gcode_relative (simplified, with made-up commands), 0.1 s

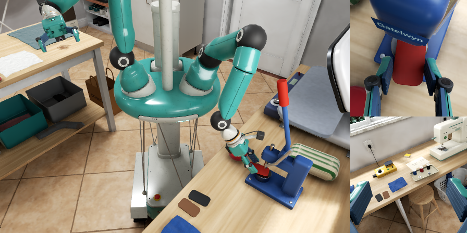R 312 -341 498, 91 39 -17, 36 -92 -15, 96. L 486 321 77, 24 59 -77, 93 -37 0, 43. Camera 1116 -3 858, -76 3 -64, 4 100 0

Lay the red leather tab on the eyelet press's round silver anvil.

T2 G91 G1 X1.1 Y3.0 Z-3.4 A0.0 B0.0 C0.0 S33.5
